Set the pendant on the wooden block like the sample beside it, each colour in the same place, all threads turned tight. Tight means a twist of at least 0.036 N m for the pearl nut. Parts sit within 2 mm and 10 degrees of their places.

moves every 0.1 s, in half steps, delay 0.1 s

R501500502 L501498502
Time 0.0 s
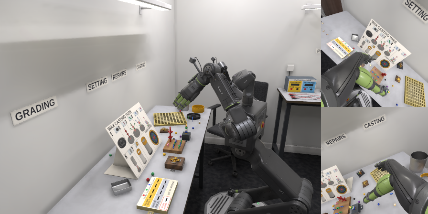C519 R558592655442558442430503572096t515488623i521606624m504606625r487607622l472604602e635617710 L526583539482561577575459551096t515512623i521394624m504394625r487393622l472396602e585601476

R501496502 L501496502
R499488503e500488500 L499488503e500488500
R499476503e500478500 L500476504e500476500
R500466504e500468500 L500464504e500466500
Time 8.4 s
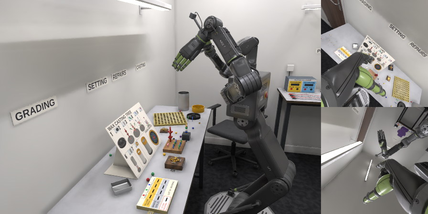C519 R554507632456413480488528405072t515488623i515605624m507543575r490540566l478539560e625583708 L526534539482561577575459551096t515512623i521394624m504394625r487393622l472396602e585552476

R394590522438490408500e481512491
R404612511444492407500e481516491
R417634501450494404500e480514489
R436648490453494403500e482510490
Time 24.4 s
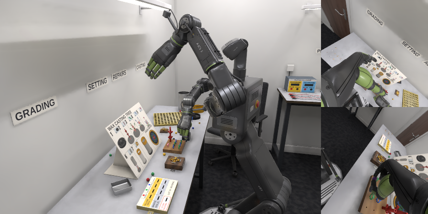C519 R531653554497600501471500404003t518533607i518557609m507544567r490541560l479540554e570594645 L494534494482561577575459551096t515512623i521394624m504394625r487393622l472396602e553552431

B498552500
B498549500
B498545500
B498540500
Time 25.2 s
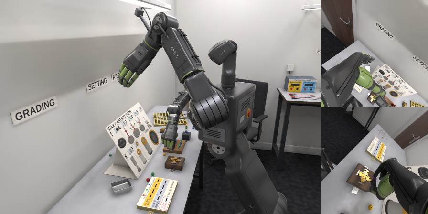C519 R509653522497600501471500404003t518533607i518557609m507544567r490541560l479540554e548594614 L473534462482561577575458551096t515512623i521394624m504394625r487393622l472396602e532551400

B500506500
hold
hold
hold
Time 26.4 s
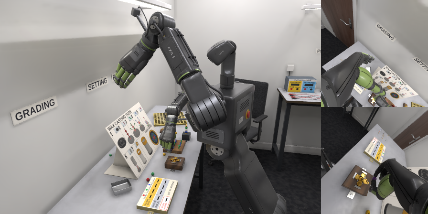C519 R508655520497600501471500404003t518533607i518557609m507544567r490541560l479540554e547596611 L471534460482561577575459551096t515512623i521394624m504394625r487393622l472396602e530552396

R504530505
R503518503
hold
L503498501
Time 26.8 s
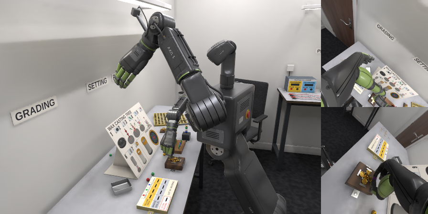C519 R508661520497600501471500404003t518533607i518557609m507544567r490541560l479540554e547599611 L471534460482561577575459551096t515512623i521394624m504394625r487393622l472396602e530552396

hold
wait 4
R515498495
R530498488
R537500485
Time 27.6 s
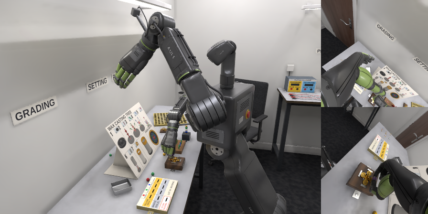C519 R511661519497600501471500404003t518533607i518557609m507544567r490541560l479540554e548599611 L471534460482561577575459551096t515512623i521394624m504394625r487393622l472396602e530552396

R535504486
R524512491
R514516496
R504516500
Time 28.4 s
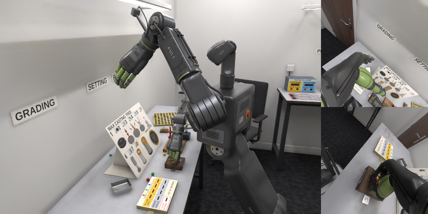C519 R516665517497600501471500404003t518533607i518557608m507544567r490541560l479540554e548604610 L471534460482561577575459551096t515512623i521394624m504394625r487393622l472396602e530552396

R507502501
R507502501t499501499i501495497m500500501
R504502500t499502499
R503502501497500488500m500500499r500501499l500500499
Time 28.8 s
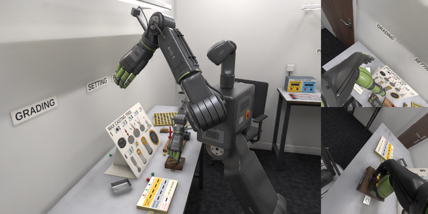C519 R517665517497600501471500404003t518533607i518557608m507544567r490541560l479540554e549604610 L471534459482561577575459551096t515512623i521394624m504394625r487393622l472396602e530552396

R501502502495500480500i501496498
R499500503495500485500t500501500i500498500m500500499r500500499l500500499e491488495
Rt501499500i500501500m500500501r500499501l500500501
Rt500496502i499503500
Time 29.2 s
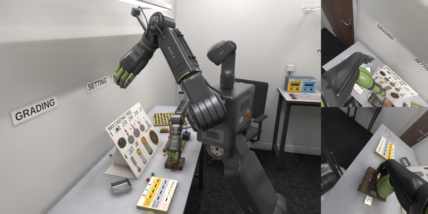C519 R517665517507600498471500404003t518533607i518557608m507544566r490541559l478540553e547602610 L471534459482561577575459551096t515512623i521394624m504394625r487393622l472396602e530552396

Rt500495501i499504500
hold
Rt500496500i500502500
hold
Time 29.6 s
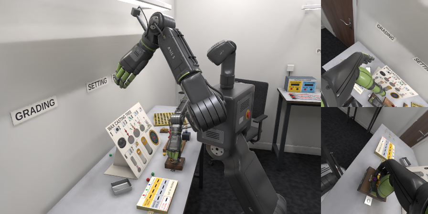C519 R517666517507600498471500404010t518528607i518561608m507544567r490541560l478540554e547602610 L471534459482561577575459551096t515512623i521394624m504394625r487393622l472396602e530552396

Rt500502499i500502499m500499503r500500502l500500502
Rm500499505r500499503
Rm499500505r500498503
Rm499500504r500499503l500500502
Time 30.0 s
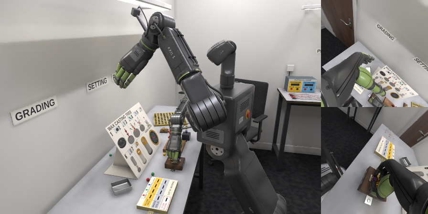C519 R517666517507600498471500404009t518530606i518563607m507543572r490540563l478540556e547602610 L471534460482561577575459551096t515512623i521394624m504394625r487393622l472396602e530552396

hold
R501494502
R500476504498504501500r500501502l501499502
R498454514496510500500
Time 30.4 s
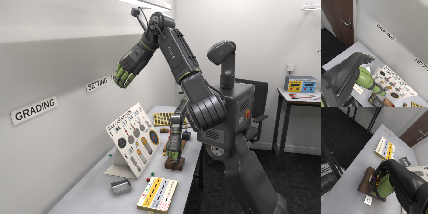C519 R517665517507600498470500404008t518530606i518564607m506543574r490540565l478540558e547602610 L471534460482561577575459551096t515512623i521394624m504394625r487393622l472396602e530552396

R491442537488524497500
R485438559479538497500
R482442572477544497500
R481444575475546498500
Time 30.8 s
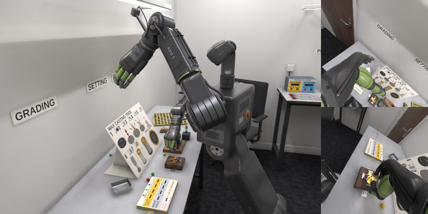C519 R514651527506598483447489416008t518530606i518564607m506543574r490540566l479539559e561598622 L471534460482561577576459551096t515512623i521394624m504394625r487393622l472396602e530552396

R482448572474548496500
R483448569476548496500
R483448569476546496500
R482448570474546496500
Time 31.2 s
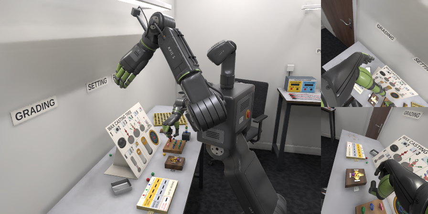C519 R509640542499593464421477443008t518530606i518564607m506543574r490540566l479539559e579597631 L471534460482561577575459551096t515512623i521394624m504394625r487393622l472396602e530552396

R484450571474548496500
R485448573477548497500
R484448571477548497500e563486513
R483450569474548496500
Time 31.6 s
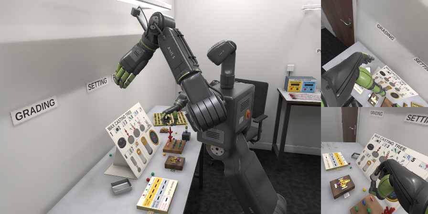C519 R505628556486585450406472479008t518530606i518564607m506543574r490540566l479539559e594596634 L471534460482561577575459551096t515512623i521394624m504394625r487393622l472396602e530552396

R483450569474546496500
R485450568476546496500
R485448568476548496500
R484448567475548498500
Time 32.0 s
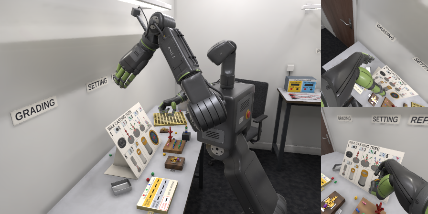C519 R501617571469576443405474517008t518530606i518564607m506543574r490540566l479539559e604595635 L471534460482561577575459551096t515512623i521394624m504394625r487393622l472396602e530552396

R484448567475548498500
R484450567474548496500
R484448567474548496500
R484450567476548496500
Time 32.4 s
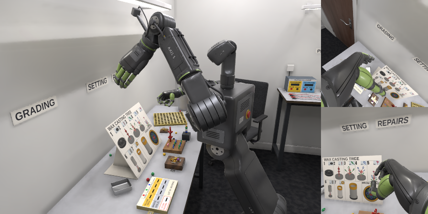C519 R497607583452567443415482550008t518530606i518564607m506543574r490540566l479539559e607595635 L471534460482561577576459551096t515512623i521394624m504394625r487393622l472396602e530552396

R484448565476548496500
R484450562477546497500e483482501
R487458552479538498500
R490466540484530499500
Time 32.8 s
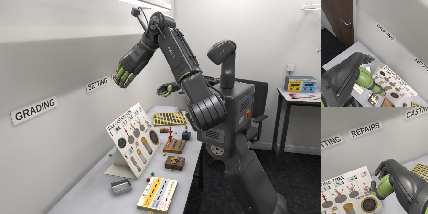C519 R492595599434559453439496579008t518530606i518564607m506543574r490540566l479539559e605591635 L471534460482561577575459551096t515512623i521394624m504394625r487393622l472396602e530552396

R495482522490518498500
hold
hold
hold
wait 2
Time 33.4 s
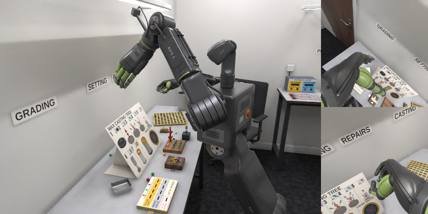C519 R491593601431557455446500584008t518530606i518564607m506543574r490540566l479539559e603591635 L471534460482561577575459551096t515512623i521394624m504394625r487393622l472396602e530552396

hold
R500500500
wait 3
Lm500501500
Li498500500m500515500r500508501l500501501
Li496500500m500547485r500538496l502520507
Li495500500m501555465r502563471l505552498
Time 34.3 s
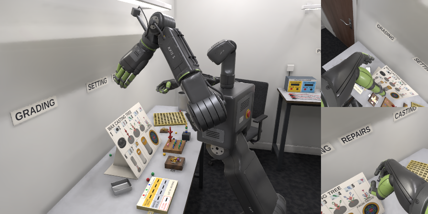C519 R491593601431557455446500584008t518530606i518564607m506543574r490540566l479539559e603591635 L471534460482561577575459551093t515512623i519394624m504414624r487406623l472400605e530552396

Lm502542453r502554450l507563471
Li498500500m502518464r502527451l505542452
Lr501505472
Ll500500482
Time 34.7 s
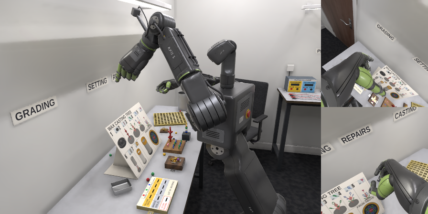C519 R491593601431557455446500584008t518530606i518564607m506543574r490540566l479539559e603591635 L471534460482561577575459551071t515512623i516396624m506456578r489460572l479463570e530552396

hold
Lm500500499r500500499l501500498 B500503500
B501511500
B501523500
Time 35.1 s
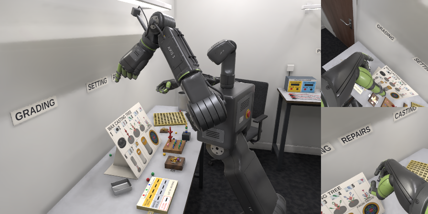C519 R491593601431557455446500584008t518530606i518564607m506543574r490540566l479539559e601591634 L471533459482562577576459551072t515512623i516395624m506456574r490460567l479462560e528552395

B502535500
B503544500
B503551500
B503555500
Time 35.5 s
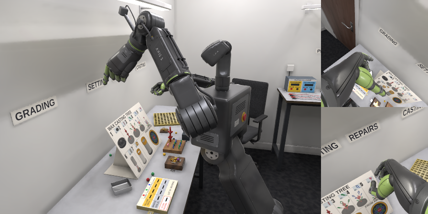C519 R478593586431557455446500584008t518530606i518564607m506543574r490540566l479539559e589591620 L458534445482561577575459551072t515512623i516395624m506456574r490460566l479461560e517552381

B503554500
B503550500
B503545500
B502536500
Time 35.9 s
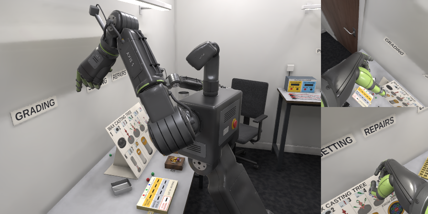C519 R464593569431558456446500584008t518530606i518564607m506543574r490540566l479539559e576591603 L443534427482561577575458551072t515512623i516395624m506456574r490460566l479461560e502552364

B502526500
R507500506 B501514500
hold
hold
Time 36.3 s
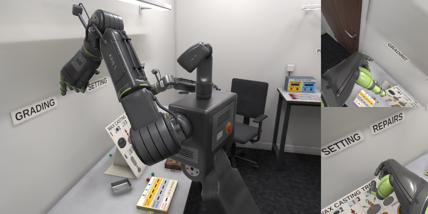C519 R459594563431558456446500584008t518530606i518564607m506543574r490540566l479539559e572591598 L438534422482561577575458551072t515512623i516395624m506456574r490460566l479461560e498551359

hold
hold
hold
hold
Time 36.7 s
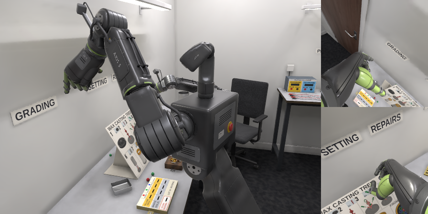C519 R460594564431557455446500584008t518530606i518564607m506543574r490540566l479539559e571591598 L440534423482562577575459551072t515512623i516395624m506456574r490460566l479461560e498552359

hold
hold
hold
L498524514499506503500t500495501i500505501
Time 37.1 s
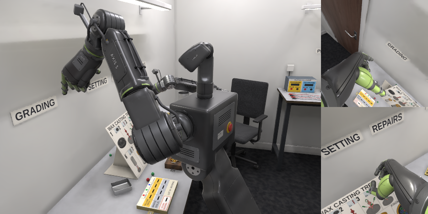C519 R459594564431557455446500584008t518530606i518564607m506543574r490540566l479539559e571591598 L439534422482561577575459551072t515512623i516395624m506456574r490460566l479461560e498552359

L490554527499514507500t500488501i500511501
L481578535498520510500t500487501i500513501
L476590539496522511500t500487500i500513500
L477596546494524511500t500488500i500513500
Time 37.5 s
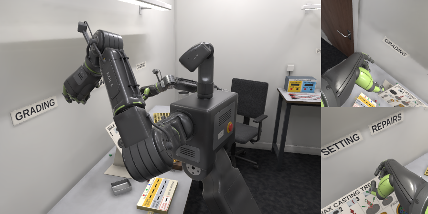C519 R459594564431557455446500584008t518530606i518564607m506543574r490540566l479539559e571591598 L436549429488562578584464541051t515498624i516409625m506456574r490460566l479461560e490565356

L480596549494524511500t500487500i500513500
L482598548495524513500t500487500i500513500
L481598546497524512500t500488500i500512500
L481598544496524511500t500490500i500512500
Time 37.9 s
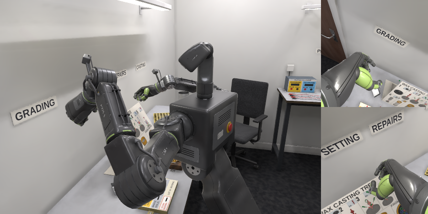C519 R459594564431557455446500584008t518530606i518564607m506543574r490540566l479539559e571591598 L431571439497563577593474525027t515483624i516425625m506456574r490460566l479461560e489577354

L481598544494522511500t500492500i500506500
L480598542495522513500t500492500i499504500
L478600543497522512500t500497500i499503500
L478600543496522511500t500497500
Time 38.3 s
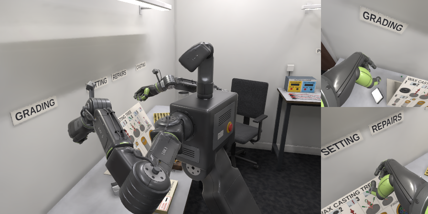C519 R459594564431557455446500584008t518530606i518564607m506543574r490540566l479539559e571591598 L427590448504565576598482511015t515475624i515432625m506456574r490460566l479461560e490579354

L478600543494522511500t500494499i501507499m500500499r500500499l500499499e462500509
L476600544495522513500t500499500i500501500m500500501
L476600544495522513500t500493498i501508498m500500499r500500499
L478600543494524511500t500502500i500498500m500500501r500500501
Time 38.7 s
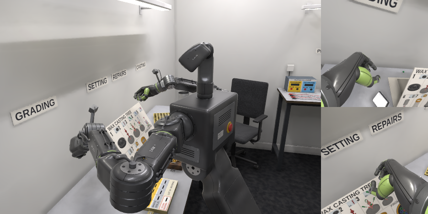C519 R459594564431558455446500584008t518530606i518564607m506543574r490540566l479539559e571591598 L422614459512569572599492491009t515471624i516437625m506456574r490460566l479461559e479579356

L477600541494522511500r500500501
L477600546495522513500i499495501
L477596550497522512500
L478590558497516508500
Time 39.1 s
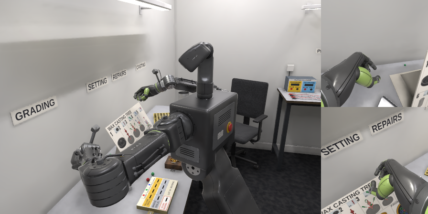C519 R459594564431558455446500584008t518530606i518564607m506543574r490540566l479539559e571591598 L417635470519572567596500473012t515472624i515434625m506456575r490460566l479461559e463582364

L477584565496510506500
L477576574
L479570580
L479562580
